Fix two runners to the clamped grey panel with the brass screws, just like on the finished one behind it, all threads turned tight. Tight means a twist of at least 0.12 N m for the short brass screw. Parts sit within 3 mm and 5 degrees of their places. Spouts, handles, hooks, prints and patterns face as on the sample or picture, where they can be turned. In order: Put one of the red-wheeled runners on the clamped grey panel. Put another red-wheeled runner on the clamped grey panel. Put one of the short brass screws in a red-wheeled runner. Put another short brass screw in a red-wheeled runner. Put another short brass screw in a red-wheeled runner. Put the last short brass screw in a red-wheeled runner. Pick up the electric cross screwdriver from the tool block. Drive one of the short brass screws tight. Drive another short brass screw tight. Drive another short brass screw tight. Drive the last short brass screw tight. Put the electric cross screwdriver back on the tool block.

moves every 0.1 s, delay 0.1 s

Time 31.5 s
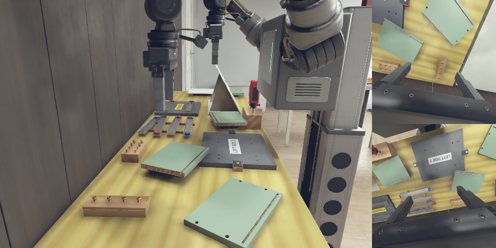C517 R528519500500600500490500401110e526438563 L488536402500600500489500401110e532440364

hold
R500498500 L500498500
R500492500e500492500 L500492500e500492500
R500485500e500484500 L500484500e499484500
R501478500e500479500 L500478500e500479500
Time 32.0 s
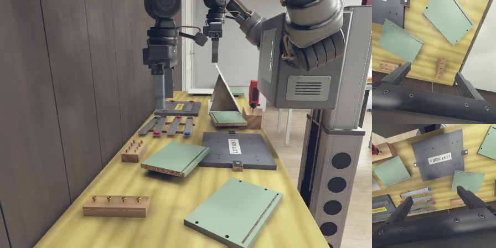C517 R527516500500600500489500401110e526437563 L488533402500600500489500401110e532438364

R501474501e502477501 L501474500e502477500
R500474500e502476501 L501474500e502476501
R500476500e501477500 L500476500e501477501
R500479500e500479500 L500479500e500479500
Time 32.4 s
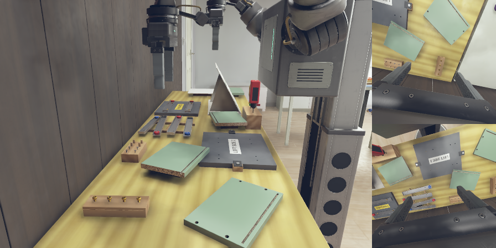C517 R528505500500600500489500401110e527427563 L488523402500600500489500401110e533428364

R500480500e499480500 L500480500e499480500
R500481500e499480500 L500481500e499480500
R500480500e500479500 L500480500e500479500
R500479500e500479500 L501479500e500479500
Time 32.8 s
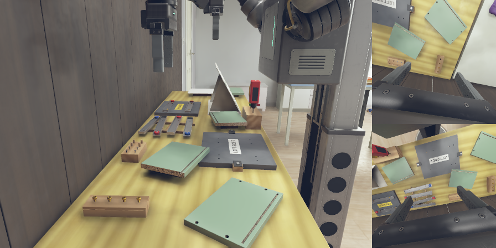C517 R527497500500600500489500401110e527418563 L488514402500600500489500401110e533420364

R501482500e498481500 L501481501e499481500
R501487500e496484499 L500487501e496484499
hold
L499499499
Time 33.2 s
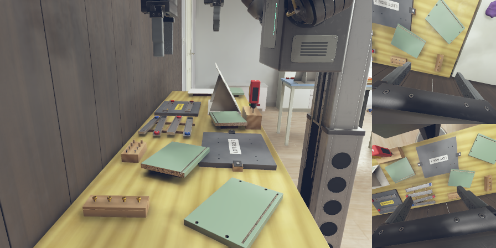C517 R528490500500600500490500401110e526410563 L488507402500600500489500401110e532411364

hold
hold
L501499501
B499500500
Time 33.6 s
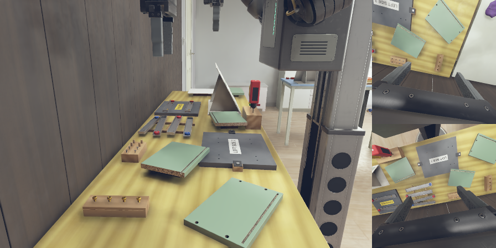C517 R528490500500600500489500401110e526409562 L488507402500600500489500401110e532411364

B490500496
B475500489
B462501483
B458501481
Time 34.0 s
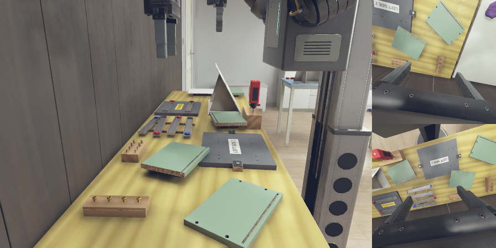C517 R533491500501600500487500401110e532409563 L491508404501600500487500401110e535411364

B463501485
B476500491
R492502500
hold
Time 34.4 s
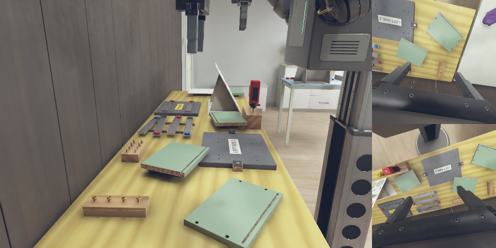C517 R552489502499600500484500401110e551409564 L506506407499600500483500401110e545411366

hold
hold
hold
L506497500
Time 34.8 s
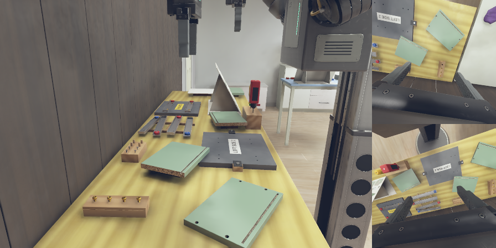C517 R548490502501600500484500401110e551409564 L503508406500600500483500401110e545411366

hold
hold
hold
hold
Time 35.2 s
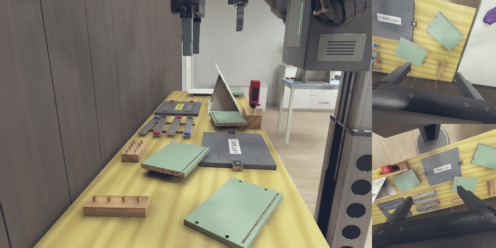C517 R549490501500600500484500401110e551409564 L503507406500600500483500401110e545411366

R498507505500503500500
R492516510500507501460
R482528516500511500460
R474538521500515500460e487521514
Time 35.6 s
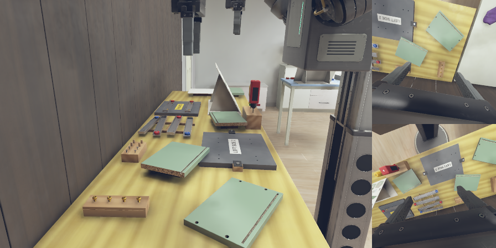C517 R546495504500600500477500403103e549412566 L504507406500600500483500401110e545411366

R470544525500519500460e489521515
R471545526500522500461e486526517
R472546526500524501500e483534518
R471547527500525501500e484538518
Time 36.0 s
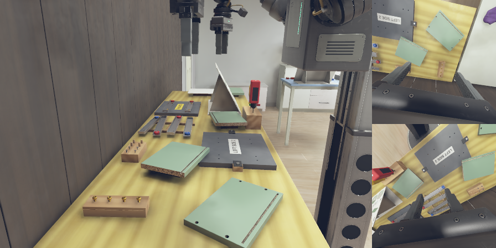C517 R534514515501600500450500414046e543422572 L503507406500600500483500401110e545411366

R470547527500525501500e487538518
R469547527500525501500
R469547526500526500500
R470546526500526500500
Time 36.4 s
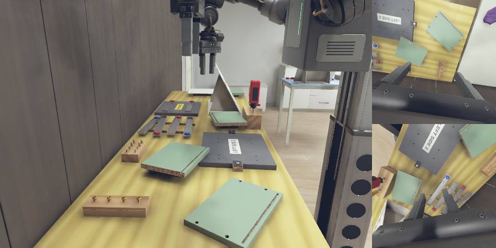C517 R521534526500600500422500438043e537439580 L504507406500600500483500401110e545411366

R470547526500526501500
R470547526500525501500
R469547527500524501500
R469546527500524501500
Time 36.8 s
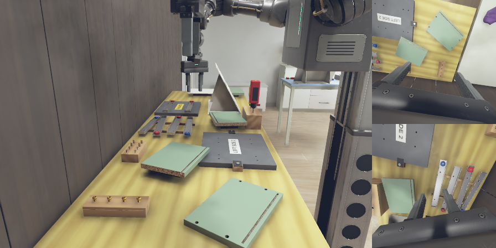C517 R508554537501600500404501471043e534456585 L504507406500600500483500401110e545411366

R469547526500523501500
R470547525500521501500
R472543523500517501500
R474538521500513501500
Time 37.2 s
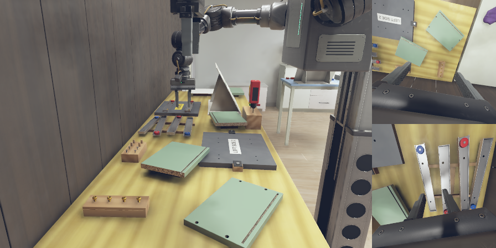C517 R496575549501600500400501503043e533472586 L504507406500600500483500401110e545411366

R480530516500507501500
R486522511
R492510505
hold
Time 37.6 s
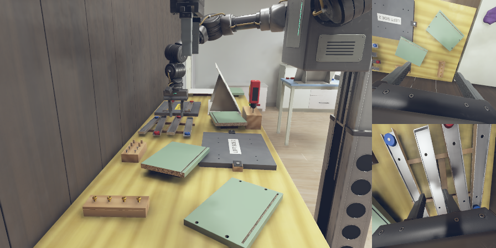C517 R488587555501600500401501512043e531483583 L504507406500600500483500401110e545411366

R499499500500500501500
hold
R500501499
R499506499
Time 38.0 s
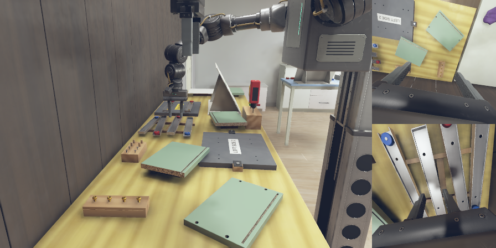C517 R488587555500600500401500512043e531483583 L504507406500600500483500401110e545411366

R498511498500499500500
R498515498
R499518499
R500516500
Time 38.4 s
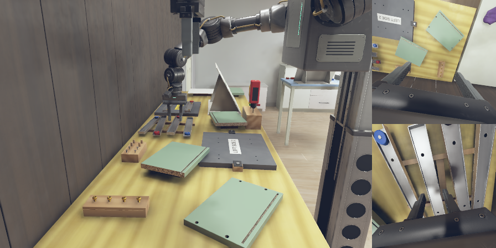C517 R487592555500600500401500511043e531486581 L504507406500600500483500401110e545411366

R500511500
R500505500
hold
hold
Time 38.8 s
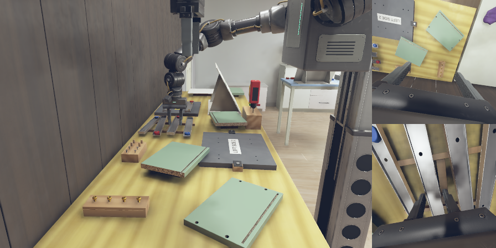C517 R487596555500600500401500511043e531490579 L504507406500600500483500401110e545411366

R500500500500500500460
R500500500500500500460
R500500500500500500460
R500500500500500500490
R500500500500500500490
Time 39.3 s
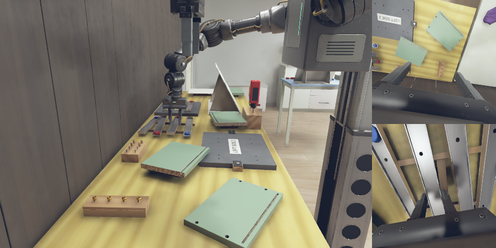C517 R487596555500600500401500511033e531490579 L504507406500600500483500401110e545411366

R500500500500500500490
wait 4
R500492500
R500484500
R500476500
R502471498
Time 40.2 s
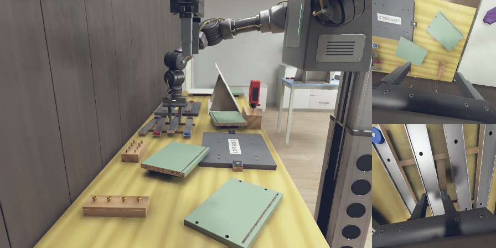C517 R487592555500600500401500511033e531486581 L503507406500600500483500401110e545411366

R508471487
R516476475500500500500
R524484462
R530492454
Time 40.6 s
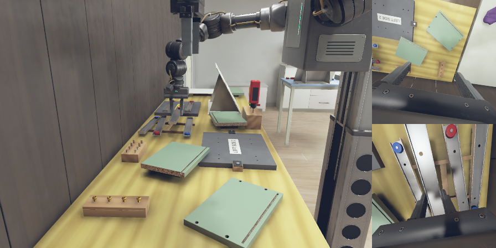C517 R491582549499600500401499511033e531480583 L504507407500600500483500401110e545411366

R532497450
R532499449
R532500449
R532500449
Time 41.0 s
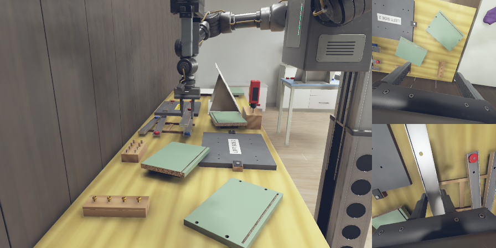C517 R504579529499600500401499511033e528480576 L504507406500600500483500401110e545411366

R532500449
R532499449
R532500449
R531502452
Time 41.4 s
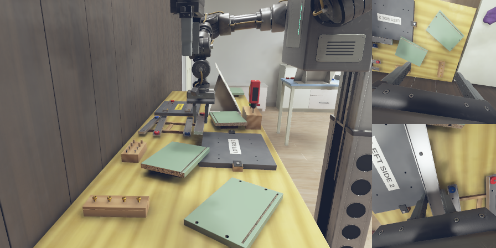C517 R517580507500600500401500511033e524483560 L504507406500600500483500401110e545411366

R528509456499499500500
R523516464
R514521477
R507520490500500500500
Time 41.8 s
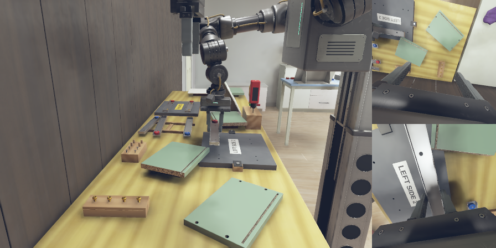C517 R529583488500600500401500510033e524489543 L504507406500600500483500401110e545411366

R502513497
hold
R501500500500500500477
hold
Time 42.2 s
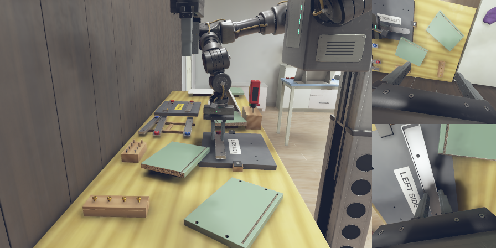C517 R531589485500600500401500510023e525494540 L504507406500600500483500401110e545411366

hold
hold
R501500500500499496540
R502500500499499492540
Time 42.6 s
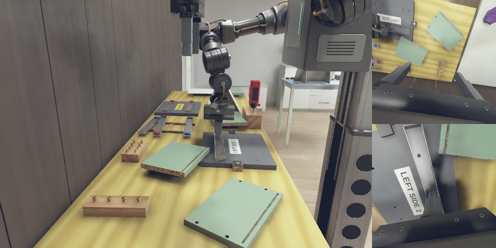C517 R531589485500600500401500510000e525494539 L504507406500600500483500401110e545411366

R503500500499499489540
R503501500499499488527
R503503500499500490500
R502504500499500492500
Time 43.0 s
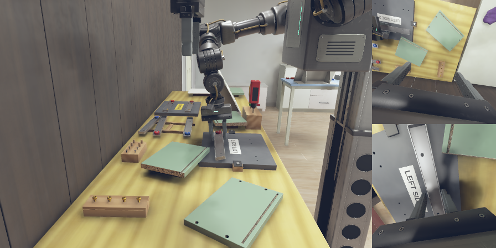C517 R532589485514599499401514509042e525495540 L504507406500600500483500401110e545411366

R500505500
R499507501
R500507501
R501505500
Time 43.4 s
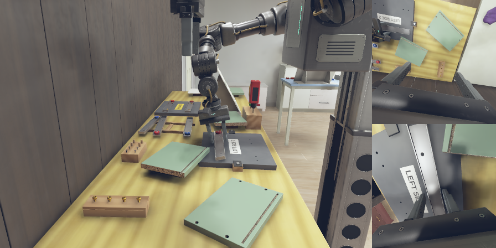C517 R532592485521598498403521508042e525497540 L504507406500600500483500401110e545411366

hold
hold
R500500500500500500460
R500500500500500500460
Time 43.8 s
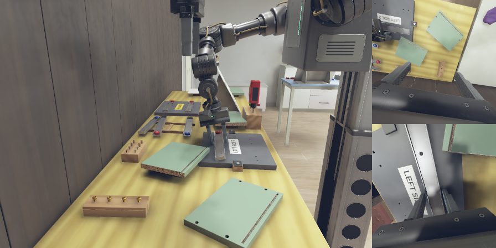C517 R533593485521598498403521508042e525498540 L504507406500600500483500401110e545411366

R500500500500500500460
R500500500500500500466
hold
R500497500500500501500
R499494500500500504500
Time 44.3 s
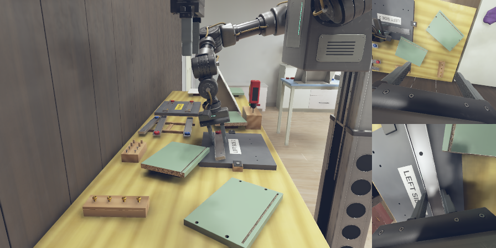C517 R532593485521598498403521508033e525498540 L504507406500600500483500401110e545411366

R498493501501500509500
R497493501501501512500
R497494501501501512500
R497496501501502510500
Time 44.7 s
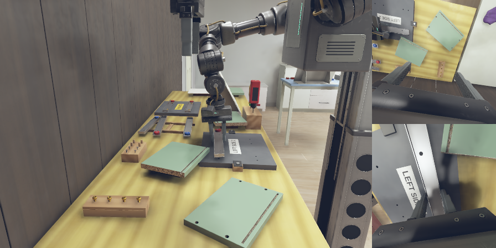C517 R531590485508600499401508509033e525496541 L504507406500600500483500401110e545411366

R499498500501501506500
R500499500
hold
hold
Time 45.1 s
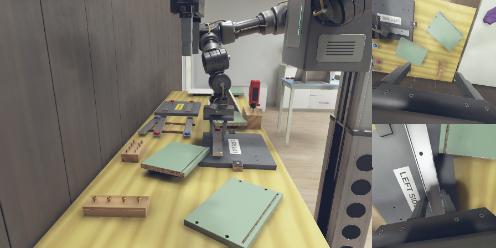C517 R531590485500600500401500511033e525494540 L504507406500600500483500401110e545411366

R500505501
R500510501
R500511501501500501500
R500509500
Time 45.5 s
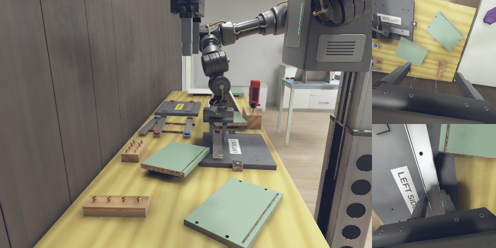C517 R531593486500600500401500511033e525496540 L504507406500600500483500401110e545411366

hold
hold
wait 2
R500500500500500500500
hold
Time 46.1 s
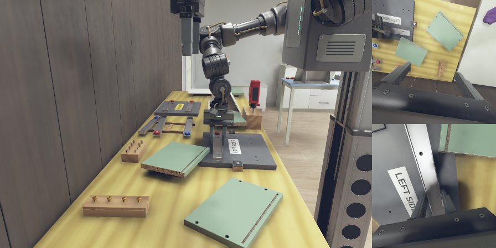C517 R531594485499600500401499510033e525497539 L504507406500600500483500401110e545411366

hold
hold
R500500500500500500510
R500500500500500500509
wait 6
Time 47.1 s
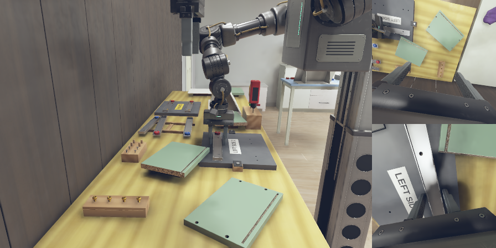C517 R531594485499600500401499510042e525497539 L504507406500600500483500401110e545411366

R500498500
R501492500500500499500
R501485501
R500479501
R495477505
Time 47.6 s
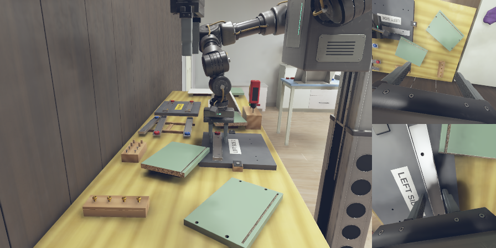C517 R531590486500600500401500511042e524494540 L504507406500600500483500401110e545411366

R485480516
R473486529
R464492540500499500500
R459497545500498500500
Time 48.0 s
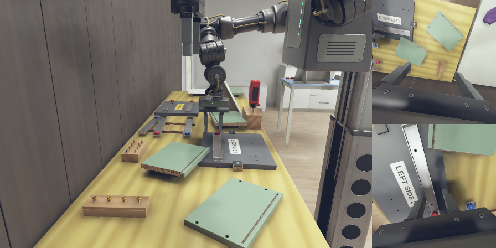C517 R523582494500600500401500510042e524487551 L504507406500600500483500401110e545411366

R458499546
R458499545500499500500
R458500545500498500500
R458500546
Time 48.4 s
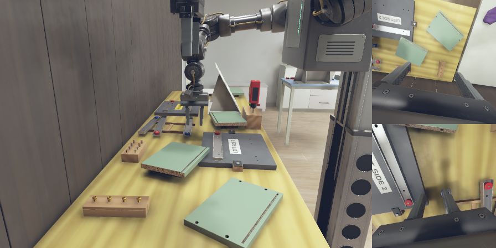C517 R507582511500600500400500508042e525484562 L504507407500600500483500401110e545411366

R458500545500498501500
R458500546
R458499545500499500500
R459501544500499500500
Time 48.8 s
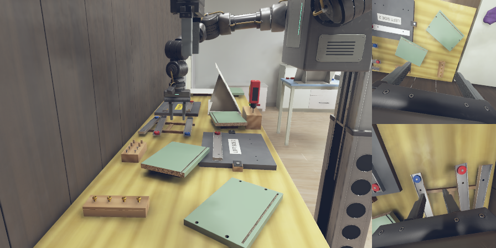C517 R487582533500600500400500506042e526482569 L504507406500600500483500401110e545411366

R462506539
R469511533500499501500
R478513524
R486512515
